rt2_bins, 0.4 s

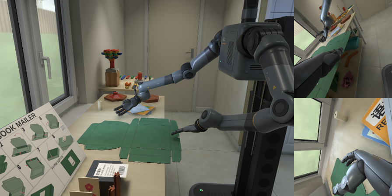R 712 -237 794, 41 90 10, 64 -21 -74, 75, tips 17 1 124, 28 92 125, 6 93 125, -17 93 121. L 285 73 711, 5 -3 -100, -65 76 -5, 28, tips 58 -103 74, 33 -142 97, 6 -153 101, -22 -144 97. Base. Camera 467 1025 1242, 5 -96 -29, -100 -6 1

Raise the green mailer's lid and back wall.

0 128 128 128 128 128 128 57 128 128 128 128 128 128 128 128 128 128 128 128 127 127 106 127 129 126 181 128 128 128 128 128 128 128 128 128 128 128 128 128 128 128
